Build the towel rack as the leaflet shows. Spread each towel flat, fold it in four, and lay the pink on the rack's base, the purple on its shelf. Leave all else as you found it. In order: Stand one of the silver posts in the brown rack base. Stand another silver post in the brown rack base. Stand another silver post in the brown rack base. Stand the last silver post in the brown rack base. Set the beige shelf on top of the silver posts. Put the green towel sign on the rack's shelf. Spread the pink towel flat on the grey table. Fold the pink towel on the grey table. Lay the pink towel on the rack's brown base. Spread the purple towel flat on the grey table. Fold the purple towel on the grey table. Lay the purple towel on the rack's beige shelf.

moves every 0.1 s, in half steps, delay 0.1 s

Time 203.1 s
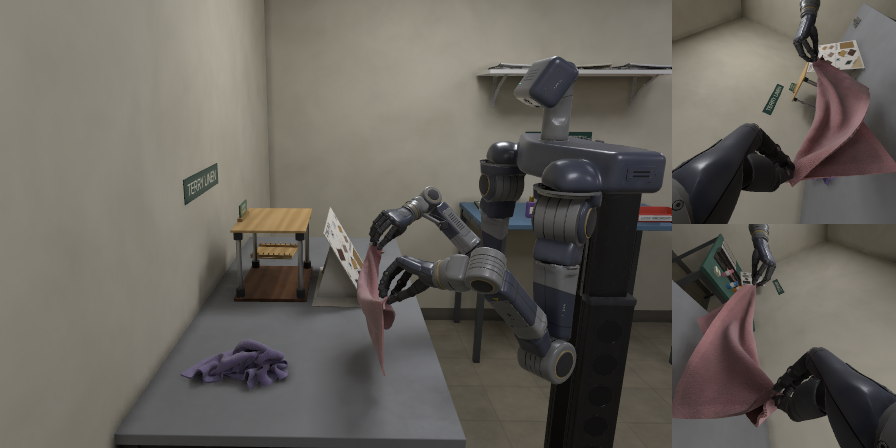C514 R531609609437576485464454419000t512537625i522551626m503553626r487547622l472549609e619635621 L529608507437576518532546417000t514458625i521452625m504446627r487453621l473451609e613636496

R470536502501500492500 L468536502499500492500
R462536501503500492500 L460534501497500492500
R454532500503500494500 L454532500497498492500
R446528501501502494500 L446530501497500492500e474494469
R442526501501502492500 L442526501497500494500
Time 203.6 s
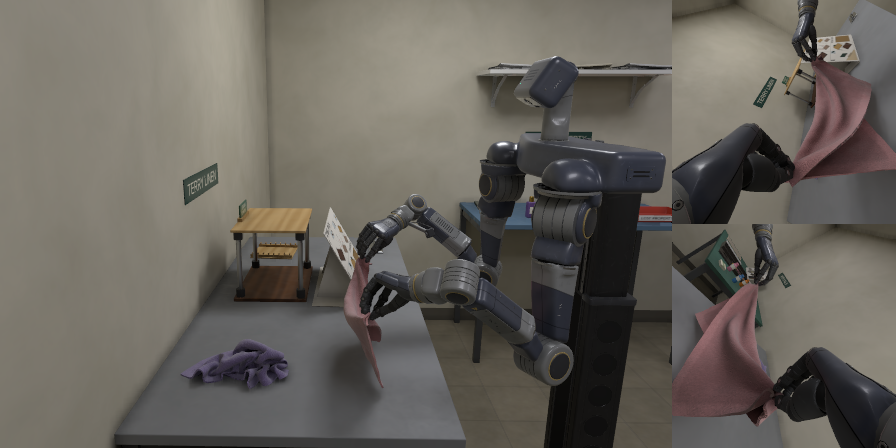C514 R522618610442580486462458418000t512537625i522551626m503552626r487547622l472549609e617634626 L519617508442580516535542416000t514458625i521452625m504446627r487453621l473451609e610636493

R440526501503500492500e464478555 L439526499497500494500
R440528501503500494500 L440528501497500492500
R442534503503500492500 L444532501497498490500
R448542500503500492500 L448540500497498490500
R452550500503502490500 L452550500497500490500
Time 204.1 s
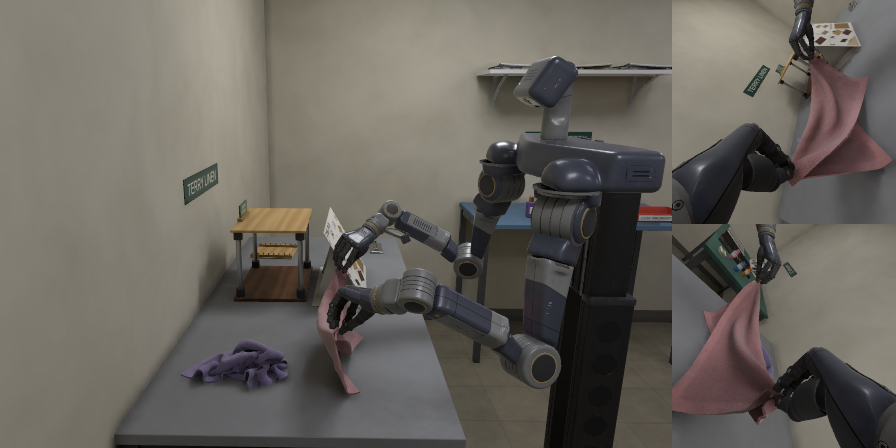C514 R505627610450585488458464417000t512537625i522551626m503552626r487547622l472549609e606628638 L502626508449585514538537415000t514458625i521452625m504446627r487453621l473451609e599632485

R456556501503502490500 L456556501497500488500
R458558501503500490500 L458558501497500488500
R458560501503500488500 L456560501497500488500
R458560501503500488500 L456560501497500488500
R458560501505500487500 L458560501497500488500
